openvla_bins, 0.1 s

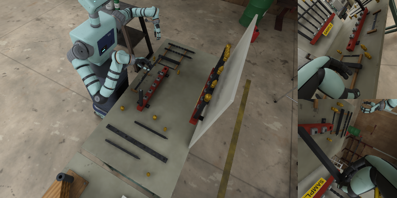R 6 -197 995, 77 62 13, 46 -70 54, 7, tips 15 29 104, 20 49 105, 6 48 105. L 70 -556 1406, -4 55 84, -44 -76 48, 32, tips 13 -17 104, 20 -61 106, 6 -62 105. Base. Camera 1015, 4 -54 -84

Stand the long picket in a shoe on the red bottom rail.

133 125 139 120 138 120 0 128 128 128 128 128 128 128 128 128 128 128 128 128 128 128 100 128 128 128 128 128 128 128 128 128 128 128 128
